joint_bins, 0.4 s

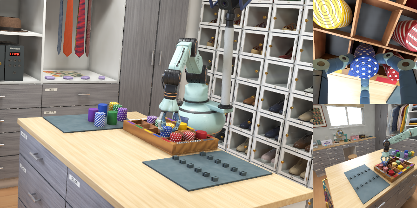R joints -39 51 61 -5 64 -33, 494 409 88, 0 -1 -100, 27 96 -1, 47, tips 0 -32 146, 27 16 146, -27 16 146. Torso joints 299. Base. Camera 1680 1922 601, -58 -79 -20, -81 57 10

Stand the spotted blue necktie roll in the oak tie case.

128 131 128 128 125 128 62 128 109 135 150 141 139 105 142 139 128 128 128 128
